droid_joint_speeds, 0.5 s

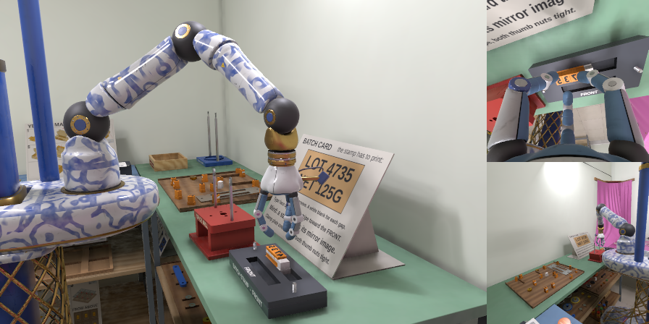R joints 16 51 -38 90 37 53 70, 451 -336 104, 0 2 -100, -72 -69 -1, 35, tips 0 -25 147, 22 13 147, -22 13 147. Torso joints 578. Base. Camera 98 -1133 422, 31 93 -18, 95 -32 -3

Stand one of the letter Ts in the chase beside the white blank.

[-0.34, -0.32, 0.19, 0.31, -0.27, -0.16, -0.55, 0.75, 0.000, 0.000, 0.000, 0.000, 0.000, 0.000, 0.000, 0.000, 0.000, 0.000, 0.000, 0.000, 0.000]
